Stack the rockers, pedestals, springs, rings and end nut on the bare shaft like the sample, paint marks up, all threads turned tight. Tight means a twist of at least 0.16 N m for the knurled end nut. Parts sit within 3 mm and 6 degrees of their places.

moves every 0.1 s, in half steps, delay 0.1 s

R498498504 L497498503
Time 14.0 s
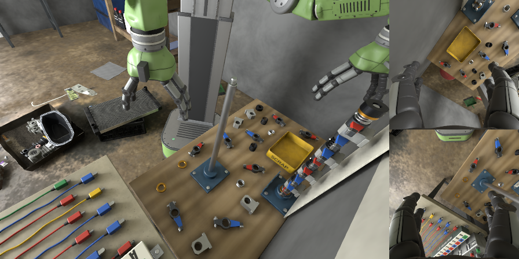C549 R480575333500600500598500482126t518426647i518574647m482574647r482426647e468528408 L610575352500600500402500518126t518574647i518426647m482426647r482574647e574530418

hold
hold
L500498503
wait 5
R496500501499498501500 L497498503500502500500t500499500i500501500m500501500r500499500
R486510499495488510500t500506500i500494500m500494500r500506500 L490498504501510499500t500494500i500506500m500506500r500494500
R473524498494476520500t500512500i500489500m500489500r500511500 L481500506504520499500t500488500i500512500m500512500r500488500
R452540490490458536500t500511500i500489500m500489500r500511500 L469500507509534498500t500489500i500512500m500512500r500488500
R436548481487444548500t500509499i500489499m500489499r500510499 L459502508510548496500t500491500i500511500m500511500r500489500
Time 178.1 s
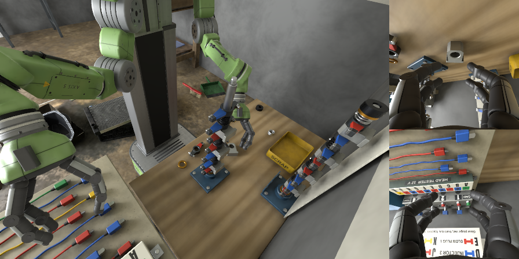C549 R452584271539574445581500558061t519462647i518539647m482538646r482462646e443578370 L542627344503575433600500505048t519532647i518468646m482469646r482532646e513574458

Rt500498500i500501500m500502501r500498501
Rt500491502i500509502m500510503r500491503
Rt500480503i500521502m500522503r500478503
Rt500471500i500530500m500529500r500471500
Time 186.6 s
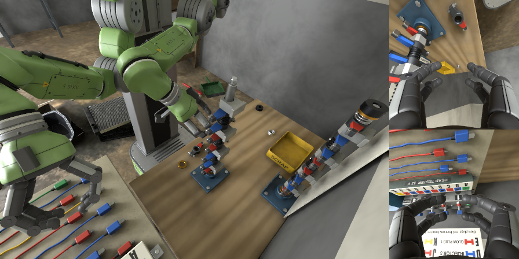C549 R452584271539574446582499558027t519478630i518521630m482521631r482479631e443577370 L513602345564574519473499596048t518532646i518468647m482468647r482532646e501546406

L487608509500466500500
L491592508499476501500
L498570507497486503500
L504546507497494503500
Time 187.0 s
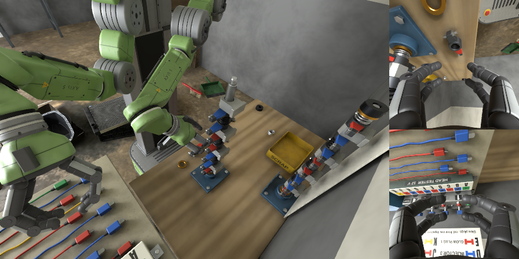C549 R452584271539574446582499558027t519478630i518521630m482521631r482479631e443578369 L510624347559573534451499587048t518532646i518468647m482468647r482532646e498549394

L503524506
L501510504499500501500
hold
hold
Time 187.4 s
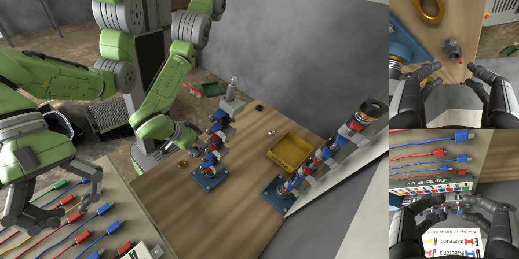C549 R452584271539574446582499558027t519478630i518521630m482521631r482479631e443578369 L511628347558574535449499586048t518532646i518468647m482468647r482532646e498552393

L499514501497502500500t500499500i500502500m500502500r500499500
Re500498500 L496530501t500493500i500507500m500507500r500493500e497522500
L497532503t500489500i500512500m500512500r500488500
L499524501t500489500i500512500m500512500r500488500
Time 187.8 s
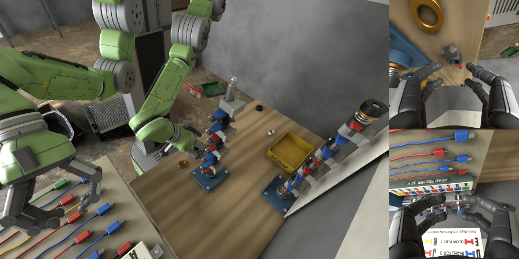C549 R452585271539574446582499558027t519478630i518521630m482521631r482479631e443578369 L510633347558574534450500587036t518526646i518474647m482474647r482526646e498555392

Lt500497500i500506499m500506499r500495499
L500506503t500487495i500520492m500520492r500481493
L500502503499500501500t500476489i500535482m500533482r500467483
Lt500476489i500533483m500530484
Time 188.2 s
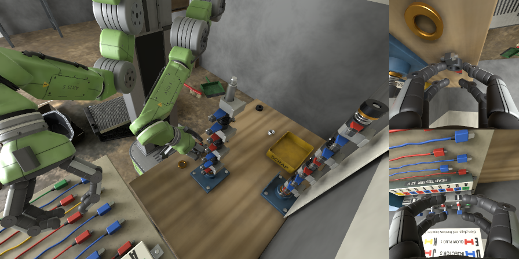C549 R452584271539574446582499558027t519478630i518521630m482521631r482479631e443578369 L510635347558574533450500587024t518521646i518481645m482489643r482512643e498555392

Lt500476490i500533484m500518491r500482491
L501496501t500482493i500525489m500509496r500490496
L501482501500504500500t500488496i500516494m500501500r500499500
L506466503499512501500t500489496i500515495m500500501r500499500
L514446503499524501500t500490496i500514495r500500501
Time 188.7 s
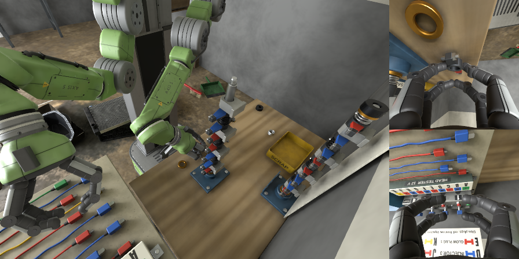C549 R452584271539574446582499558027t519478630i518521630m482521631r482479631e443578369 L511634347558574533451500587023t518520646i518481645m482495641r482506641e498555393

L521432505499536501500t500489496i500515494m500502499r500498499
L528418504499550501500t500487495i500518493m500505497r500495497
L534412504500560500500t500484494i500521492m500508496r500492496
Re500498500 L537410504500566500500t500483493i500524490m500510495r500490495e536528598
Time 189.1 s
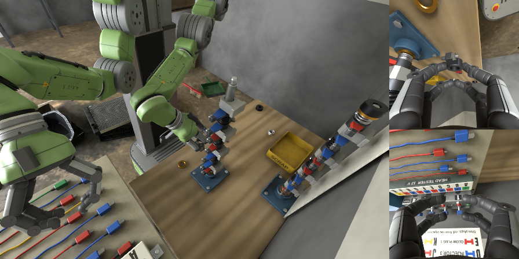C549 R452584271539574446582499558027t519478630i518521630m482521631r482479631e443578369 L515621347563576516474501597024t518521646i518481646m482494641r482507642e503557407

L535412503501568499500t500481492i500526488m500512494r500488494
L534412501501568499500t500479491i500529487m500514493r500486493
L531412501501570499500i500528487m500513493
L528412501501570499500t500480491r500487493
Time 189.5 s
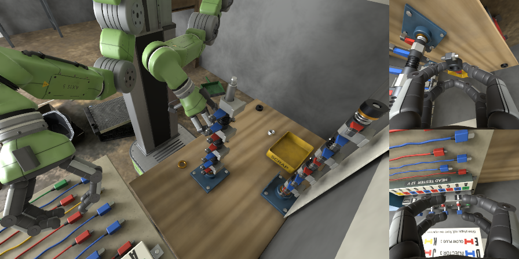C549 R452584271539574446582499558027t519478630i518521630m482521631r482479631e443578369 L522603346562577485522501598023t518520646i518481646m482495641r482506641e510561427

L525412501500568497500t500481492i500527488m500511494r500488494
L521410499499570499500
L518410499497570497500
Re500498500 L513410499499570496500e509504533
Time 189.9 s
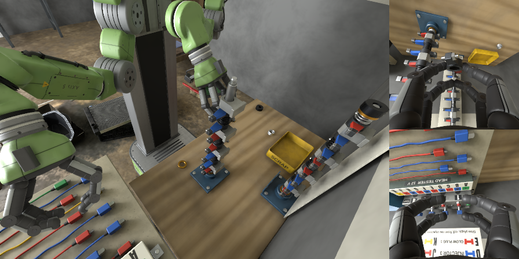C549 R452584271539574446582499558027t519478630i518521630m482521631r482479631e443578369 L526584345547577457566501575023t518520645i518481646m482495641r482506641e516562442

L510410496499570496500i500526489m500510495r500489495
L507410493497570497500
Re500498500 L503410492496568498500e501486477
L500410489497570500500e503484453
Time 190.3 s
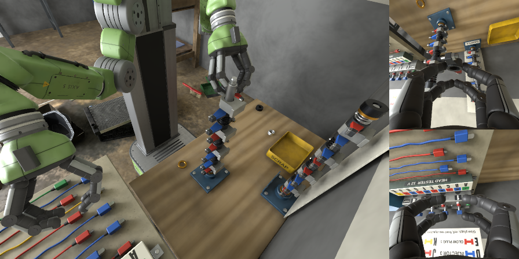C549 R452584271539574446582499558027t519478630i518521630m482521631r482479631e443578370 L528566344521576438594501533023t518520645i518481646m482495641r482506641e517561446

L499412487497570500500t500482493i500525489e517480430
Re499508496 L498414483497570500500e530470415
L494420476497572500500e540458408
L490428466500574500500e549450400
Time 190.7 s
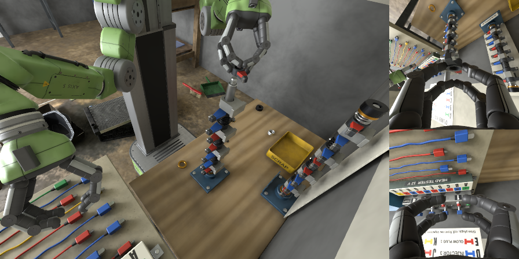C549 R452584272539574446582499558027t519478630i518521630m482521631r482479631e443578370 L527548341489574434599501484023t518520645i518481646m482495641r482506641e520557434

Re499502499 L485440457500574500500t500483493m500509496r500490495e549438400
Re499510496 L479462448500574500500i499524490r500491495e543438408
Re499508496 L475476444500572500500e535436414
Re499502499 L475488447500562500500e523440424
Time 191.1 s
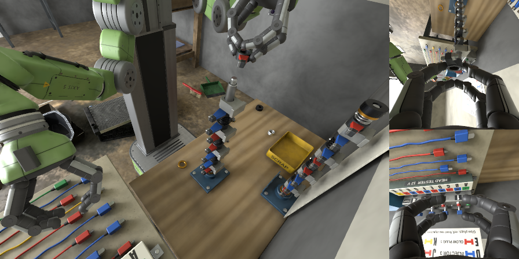C549 R453584271539574445582499558027t519478630i518521630m482521631r482479631e443579369 L523535330454574452573501431023t518520646i518481646m482495641r482506641e532541409

L476500454500550500500
L481506468500536500500
L487506480500522500500
Re499502499 L493502493499510499500e500488489
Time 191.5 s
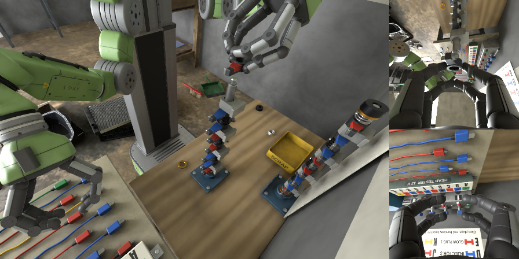C549 R452585271539574446582499558027t519478630i518521630m482521631r482479631e443579369 L518535321441575470546501411023t518520646i518481646m482495641r482506641e534533399

hold
hold
hold
L498510504
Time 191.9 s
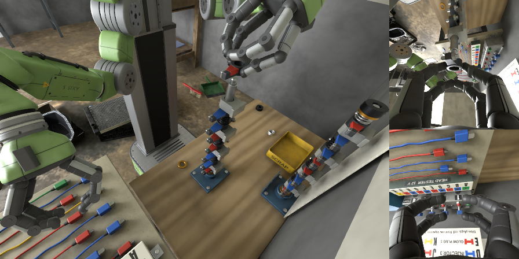C549 R452584271539574445582499558027t519478630i518521630m482521631r482479631e443579369 L518536321440575471543500410023t518520646i518481646m482495641r482506641e534532399

L497520506
Re500502500 L495524507e495514513
L500522506e498512510
L500524506499502501500e498512507
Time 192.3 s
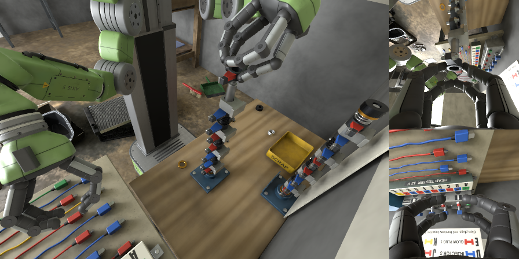C549 R452584271539574446582499558027t519478630i518521630m482521631r482479631e443579369 L517539321440575471544500410023t518520646i518481646m482495641r482506641e533535400

L501524504499504501500
L500530503500506500500
L500538503500508500500
L500538503500508500500
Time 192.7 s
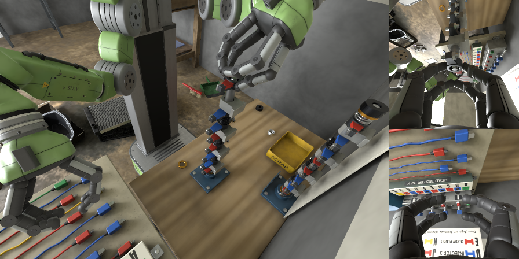C549 R452584271539574446582499558027t519478630i518521630m482521631r482479631e443580369 L517545321439574472541500409023t518520646i518481646m482495641r482506641e533537401

L501530504
L501516504
hold
hold
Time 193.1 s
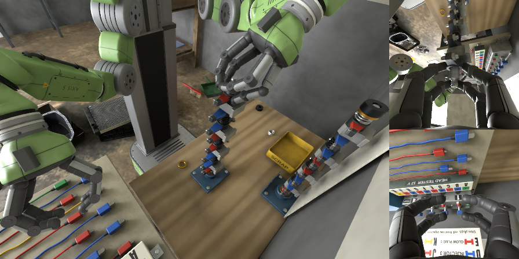C549 R452584271539574446582499558027t519478630i518521630m482521631r482479631e443580369 L517551321438574475538500408023t518520646i518481646m482495641r482506641e533541401

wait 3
L500498506i499523490
hold
Li499523490
Li499523490
Li499523490
R501500504 Lt500487495i499518493m500507496r500493496
R509508513503498503500 Lt500495498i500506498m500502499r500498499
R520518525507494507500 Lt500501500i500499500m500499500r500501500
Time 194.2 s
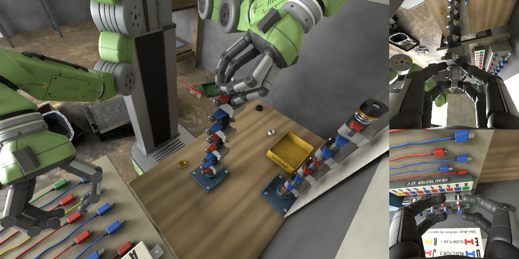C549 R452585271539574446582499558027t519478630i518521630m482521631r482479631e443580369 L517552321438574475538500408023t518520646i518481646m482495641r482506641e533541402

R535532538514492512500 L501496504t500501500m500499500r500501500
R546548550519490515500 L501494504t500501500i500498500m500498500r500502500
R557562562523490519500 L500480503t500501500i500498500m500498500r500502500
R565572570526492522500 L501466504500496500500t500505500i500494500m500491502r500508502
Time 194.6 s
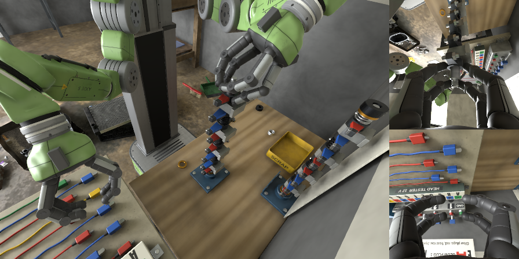C549 R459592278536582454579500562027t519478630i518521630m482521631r482479631e444580373 L517551322438574475538500408028t518523646i518479646m482493641r482508642e533541402

R569578572529494522500 L516458515500488500500t500510500i500492500m500482504r500517503
R572582569527494521500 L536464530500476500500t500507500i500493500m500482504r500517504
R575582567525492521500 L556486546500462500500t500502500m500486503r500514503
R577582568525492521500e498502504 L570512555500450500500i500497501m500492502r500508502e502552567
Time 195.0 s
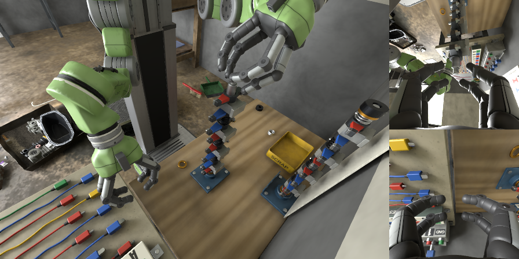C549 R473608293523593473576500565027t519478630i518521630m482521631r482479631e445580380 L521544324441575469546500411043t518531646i518472646m482479645r482522645e534538404

R575574578523492519500e496496501 L574542557500442500500m500495501
R570564590522494518500 L573564555500440500500
R557544603518498516500 L567578552500442500500r500501500
R542530611518502513500 L564584552501442499500r500501500
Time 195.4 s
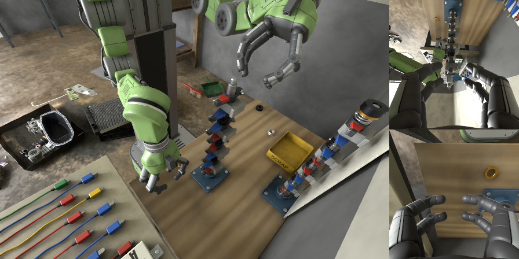C549 R488624309509599489572501569027t519478630i518521630m482521631r482479631e444580381 L536551334457574448577500436045t518530646i518469647m482470646r482529646e532551420

R530524597514504509500 L562586549501444499500
R523528574511504506500 L560588548500444500500
R515532540 L560590548500446500500
R509532513506502500500 L559592546501444499500
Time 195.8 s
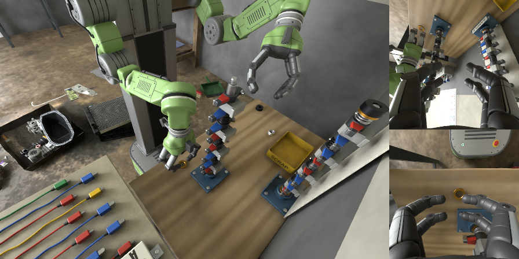C549 R495632330500600498574501568027t519479630i518521630m482521631r482479631e440579384 L552571345484574435597500477045t518530646i518469647m482470646r482530646e522568440

R504520502 L559592546501444499500
L559592546500444500500
L559590546500444500500
L556590546501442499500
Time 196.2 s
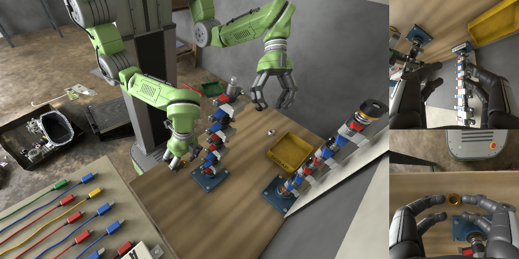C549 R496635331500600500574500567027t519479630i518521630m482521631r482479631e440580383 L565590355510575434599501516045t518530646i518469647m482470646r482530646e512574452

L556588546500442497500
L558588548500440497500
L559586546500442497500
L558584542500444500500
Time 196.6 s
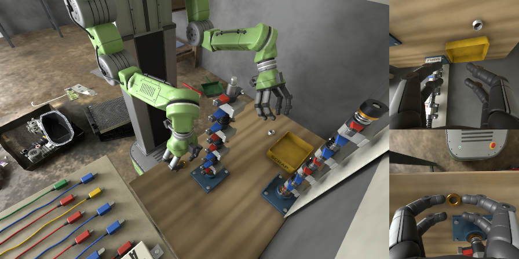C549 R496635331500600500574500567027t519479630i518521630m482521631r482479631e440580383 L577606364533575442586500550045t518530646i518469647m482470646r482530646e508576457

L551580532500452500500
L540574520499464499500
L525558509500478497500
L513542502
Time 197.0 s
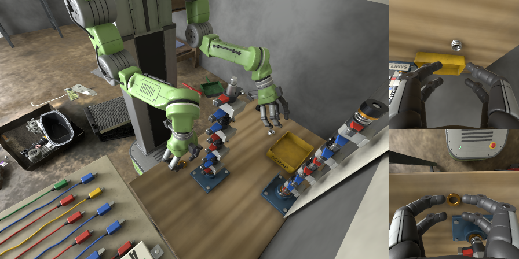C549 R496635331500600500574500567027t519479630i518521630m482521631r482479631e440580383 L588623371550574456565501576045t518530646i518469647m482470646r482530646e507578458

L503522497500496500500
hold
L500500500
hold
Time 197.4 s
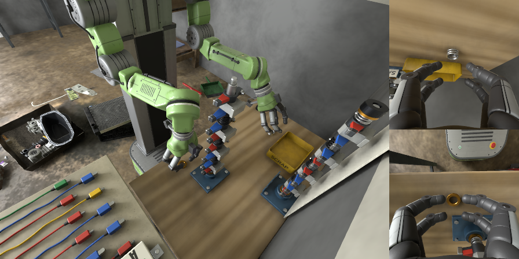C549 R496635331500600500574500567027t519479630i518521630m482521631r482479631e440580383 L590628371553574459561500579045t518530646i518469647m482470646r482530646e508579457

Re499488501 L500500500t500498500i500503499m500503500r500497500e503486497
L497510497t500493500i500509499m500508500r500492500
L496522496t500489500i500512500m500512500r500488500
L496528498t500489500i500511500m500512500r500488500
